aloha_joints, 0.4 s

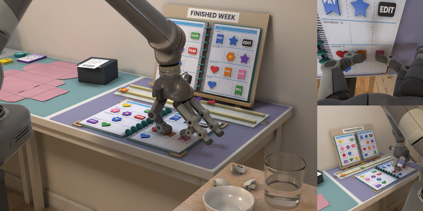R joints 17 40 -52 112 26 51 10, 310 -448 15, -4 -9 -100, -41 -91 10, 29, tips 0 -26 156, 30 124 157, 0 26 160, -30 125 157. Torso joints 723. Base. Camera -916 -667 589, 91 20 -36, 20 -98 -2
[0.299, 0.702, -0.902, 1.963, 0.462, 0.883, 0.179, 0.19, 0.000, -0.026, 0.156, 0.030, 0.124, 0.157, 0.000, 0.026, 0.160, -0.030, 0.125, 0.157, 0.723, 0.000, 0.000, 0.000]

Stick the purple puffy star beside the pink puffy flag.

[0.238, 0.681, -0.932, 1.886, 0.410, 0.964, 0.250, 0.26, 0.000, -0.033, 0.158, 0.030, 0.124, 0.158, 0.000, 0.030, 0.160, -0.030, 0.124, 0.158, 0.723, 0.000, 0.000, 0.000]
